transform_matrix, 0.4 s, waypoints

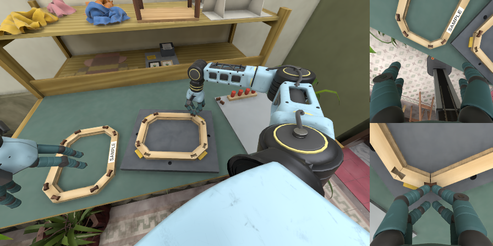R 458 -388 927, -1 2 -100, 89 45 0, 1, tips 19 -10 131, 19 8 131, -19 9 131, -19 -9 131. L 385 147 1104, 0 0 -100, 0 -100 0, 112, tips 19 66 131, 19 -66 131, -19 -66 131, -19 66 131. Base. Head -39 52. Camera 111 -47 1427, 48 -39 -79, -62 -78 0
right matrix: -0.454 0.891 -0.005 0.458 0.891 0.454 0.016 -0.388 0.016 0.002 -1.000 0.927; gripper: 0.001; thumb: 0.019 -0.010 0.131; index: 0.019 0.008 0.131; middle: -0.019 0.009 0.131; ring: -0.019 -0.009 0.131
left matrix: 1.000 0.000 -0.002 0.385 0.000 -1.000 0.000 0.147 -0.002 0.000 -1.000 1.104; gripper: 0.112; thumb: 0.019 0.066 0.131; index: 0.019 -0.066 0.131; middle: -0.019 -0.066 0.131; ring: -0.019 0.066 0.131
base: 0.000 0.000 0.000
head: -0.673 0.902

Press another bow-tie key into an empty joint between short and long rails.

right matrix: -0.454 0.891 -0.002 0.456 0.891 0.454 -0.001 -0.389 0.000 -0.003 -1.000 0.928; gripper: 0.010; thumb: 0.018 -0.013 0.133; index: 0.019 0.012 0.133
left matrix: 1.000 0.000 -0.001 0.385 0.000 -1.000 0.001 0.147 -0.001 -0.001 -1.000 1.104
